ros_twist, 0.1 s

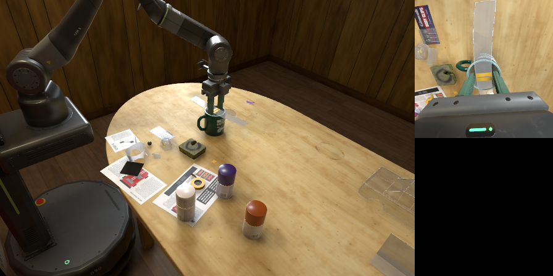R 564 -350 104, -1 0 -100, 99 14 -1, 42. Camera -54 -1039 680, 51 60 -61, 78 -63 3

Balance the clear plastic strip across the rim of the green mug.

twist: {linear: {x: -0.001, y: 0.004, z: 0.074}, angular: {x: 0.00, y: 0.00, z: 0.00}}
gripper: {position: 0.042}
